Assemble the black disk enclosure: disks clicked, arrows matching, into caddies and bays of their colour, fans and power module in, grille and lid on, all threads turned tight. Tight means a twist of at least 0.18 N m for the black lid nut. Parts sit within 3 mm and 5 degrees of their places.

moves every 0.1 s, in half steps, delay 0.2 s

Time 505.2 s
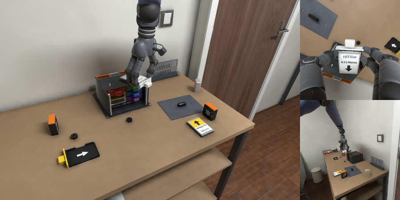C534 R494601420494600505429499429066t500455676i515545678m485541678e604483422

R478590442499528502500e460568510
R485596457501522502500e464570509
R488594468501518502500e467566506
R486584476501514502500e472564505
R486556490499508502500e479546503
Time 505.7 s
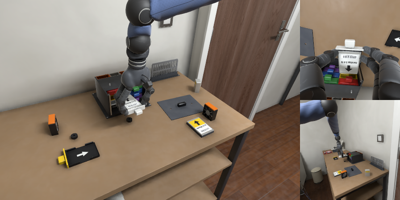C534 R489626408495600506415499448066t500455676i515545678m485541678e593498423

R489526503500504500500
R493506504
hold
R501496498501500502500
R501496498
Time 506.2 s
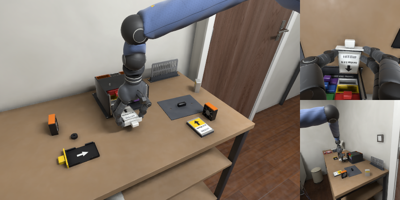C534 R487632408495600506413499450066t500455676i515545678m485541678e589504423

hold
R496496499502500501500
R490496506504502499500
R485496519507504498500
R474496536507502498500
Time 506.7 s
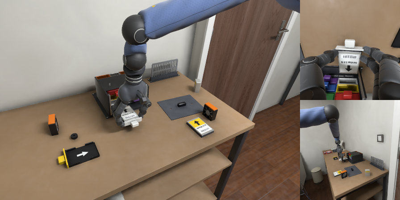C534 R486632410495600508413499451066t500455676i515545678m485541678e588504423

R468496551504502499500
R467496553
R473496547e479506494
R478496536e479504494
R483494526504500501500e483504495
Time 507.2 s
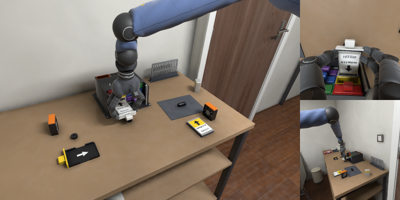C534 R478633422496599510412501452066t500455676i515545678m485541678e582504421

R491496512e488506497
Re496506499
hold
hold
R499496498500500500500t500528493i500476495m500480495
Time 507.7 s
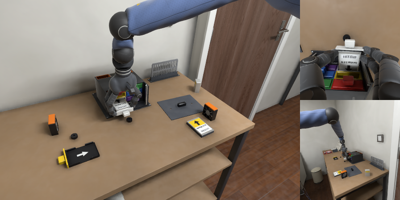C534 R477633425496599511412502452066t500455676i515545678m485541678e581504421

Rt500510499i500492499m500493499
Rt500499500i500501500m500501500
Rt500498500i500502500m500502500
Rt500497500i500503500m500503500
Rt500497500i500504500m500504500
